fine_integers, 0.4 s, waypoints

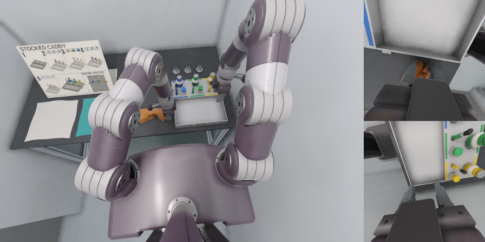R 424 -231 183, -1 0 -100, 100 1 -1, 50. L 414 30 29, 0 0 -100, -100 0 0, 39. Base. Head -6 66. Camera 3 -7 854, 40 -4 -91, -10 -100 0
42362,-23059,18312,-22097,-22217,27,5046,41379,2959,2949,-22126,22219,12,3881,0,0,0,-990,11510

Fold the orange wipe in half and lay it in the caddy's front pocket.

42343,-23048,18321,-22109,-22231,32,5046,41826,5046,9958,-22152,22244,-37,4464,-10,-12,0,-986,11505
